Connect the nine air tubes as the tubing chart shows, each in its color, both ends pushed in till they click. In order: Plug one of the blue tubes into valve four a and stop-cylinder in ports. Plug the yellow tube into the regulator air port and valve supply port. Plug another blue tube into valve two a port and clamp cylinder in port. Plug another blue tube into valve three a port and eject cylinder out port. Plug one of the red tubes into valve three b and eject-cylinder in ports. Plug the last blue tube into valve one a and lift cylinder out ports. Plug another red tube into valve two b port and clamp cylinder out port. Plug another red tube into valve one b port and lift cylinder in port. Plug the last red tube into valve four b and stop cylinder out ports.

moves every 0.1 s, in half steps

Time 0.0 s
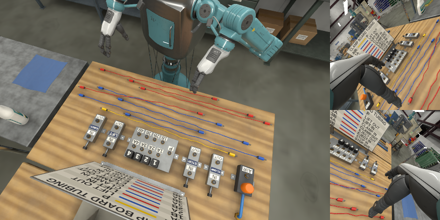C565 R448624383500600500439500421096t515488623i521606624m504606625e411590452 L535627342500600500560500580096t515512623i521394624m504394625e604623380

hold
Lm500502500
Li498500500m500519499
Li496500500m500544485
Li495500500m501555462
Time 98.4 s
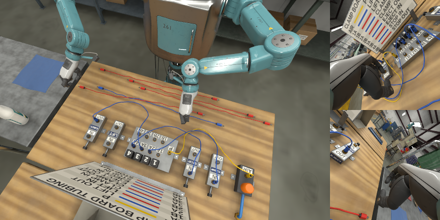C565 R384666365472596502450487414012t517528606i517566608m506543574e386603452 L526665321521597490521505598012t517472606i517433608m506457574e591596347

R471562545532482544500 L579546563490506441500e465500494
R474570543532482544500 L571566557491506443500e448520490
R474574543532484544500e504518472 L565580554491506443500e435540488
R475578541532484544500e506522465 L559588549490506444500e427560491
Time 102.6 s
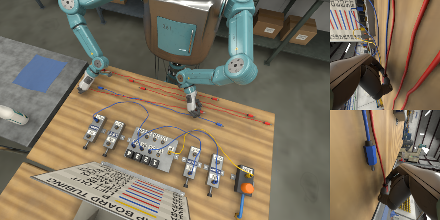C565 R374699379429567522470500405002t518534606i519558607m506544565e390618441 L549699339571567478530500596002t518466607i518442608m506457566e570618347

R500478500t502514492i502486493m500500497 L500478500t501483491i503515491m500500497e502478496
R500482500t501511494i501489495m500501498 L500482500t501487493i502512493m500500497
R500488500 L500488500t501489494i502511494m500499498
Rm500501499
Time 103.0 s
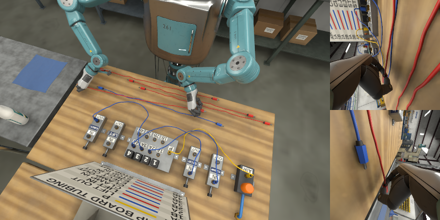C565 R374695379429567522470500405003t518534607i518558608m506545562e389616443 L549695339571567478530500596002t518466607i519442608m507456563e571615346

hold
hold
R505470482491504487500 L483474491499496514500
R513436464481508474500e491466519 L466444480499490531500
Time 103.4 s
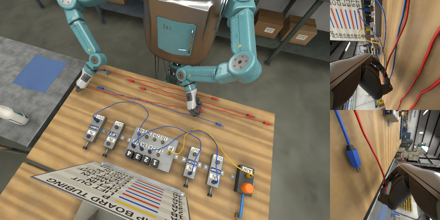C565 R375691377434572521468498405003t518534607i518558608m506545562e388615443 L547692337567572479527502596002t518466607i519442608m506456562e572614346

R518410451473514465500t502513493i503488493m500500501e490458522 L452418474498486545500
R521400443471516459500t501512494i502489494e492458521 L445408469496484552500
R523398439468516456500e495464515 L438408467495482554500
R523404436468516456500t502511494e498470504 L436414466496482552500t501487493i501512493m500499500
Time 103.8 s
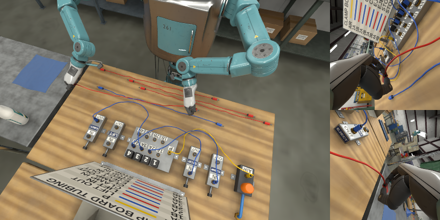C565 R381671364460591509456489411003t517534607i518558609m506545563e387607447 L533674331538591483513513598002t518466607i519442608m506456562e581603345

R526424425468516456500 L427428461497482554500t501489494i501511494
R531446412468514456500 L417444456496484555500t501487493i502512493e504488502
R537470401468514456500t502513493i503489493 L407464452495484554500t501485491i503514491e487502498
R540486393468516456500t502516491i503486491 L401476447495482554500t502483489i504516489e470516497
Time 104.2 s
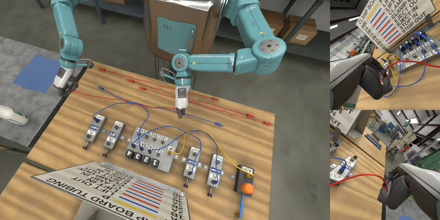C565 R389662344491599489442486420002t518534607i521557608m506545563e388604441 L514663322502599484494516598003t518466607i518442608m506455562e582599346

R542498389467516457500t502518489i503484489 L398488447497482554500t502480488i504518488e465528497
R544500387467516457500t502519488i501482488 L396492446496484555500t502478486i505520486e460534498
R544504387468516459500t503522486i503480486 L396498448496484555500t502476484i505521484e456540499
R542508389468516459500t504524484i505479484 L398506450496482555500e449548503
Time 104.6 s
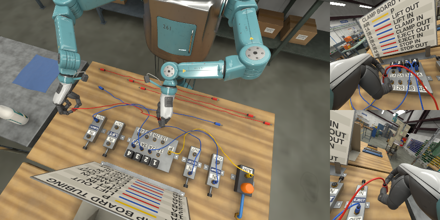C565 R399661320519592466429489430002t517534607i519558609m506545563e394608427 L491661310467592480475512596002t519466607i518442608m506455562e574606345

R540520399467516457500t504524483 L407524455493482555500e454556506
R535536411467516457500 L425546462493482555500
R524570437469514460500 L449578476496484552500
R515594462473512465500 L469598487496486547500
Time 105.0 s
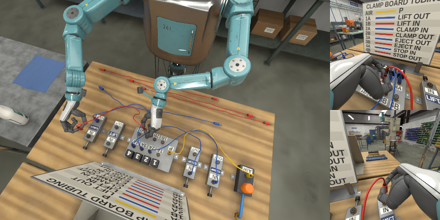C565 R407671302540573444420498440002t519534607i518558608m506545563e402619415 L475672303438573472460502592002t519466607i518442608m506455562e566620347

R506590486483508478500 L487590498497490530500e497592530
R503562497492504491500 L497562503498496513500e499568525
R500530500t502522484i505480485 L501532501497500503500t502478485i505520485e501536516
R499512501t501519487i504483488m500501499 Lt501480488i504519488m500500499
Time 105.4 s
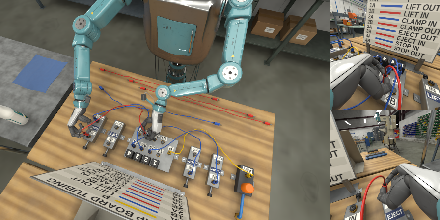C565 R407681301544566439418500442002t519534607i518558608m506545563e407630414 L474683303432567469458500591002t519466607i518442608m506455562e565634352

Rt501515490i503486491m500501498 Lt501484491i503515491m500499498
Rt500511493i502490494 L500502503t500487493i502512493m500499499
hold
Rt500512493m500499501 Lm500501501
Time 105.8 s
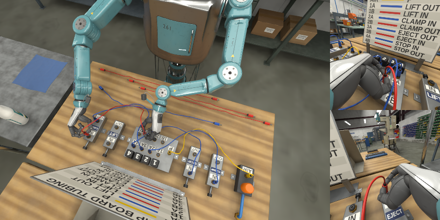C565 R407681301543567439418500442003t518534607i518558608m506546561e407630414 L474683303432567469458500591003t518466607i518442608m506454561e565634352

hold
hold
hold
R497502497500500506500 L504502496500500494500
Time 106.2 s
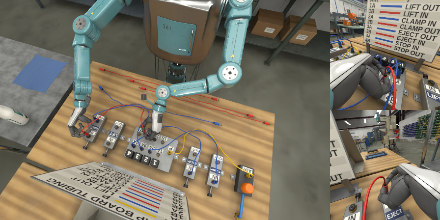C565 R407681301543567439418500442003t518534607i518558608m506545562e407630414 L474683303432567469458500591002t518466607i518442608m506455562e565634352

R494504497499500511500 L506502492499500490500
R494506497499500511500 L506502492499500487500
R492506497499500511500 L505502493501500489500
L504500496
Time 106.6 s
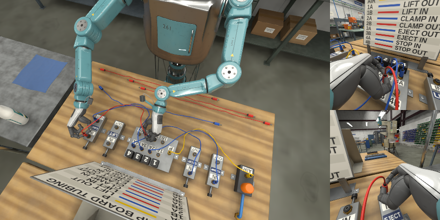C565 R406683300537570439419493442003t518534607i518558608m506545562e408631413 L476684301438572469458504591002t518466607i518442608m507455562e564633352

L501500499500500497500
hold
L500500500
hold
R501502501501500499500 L500504500
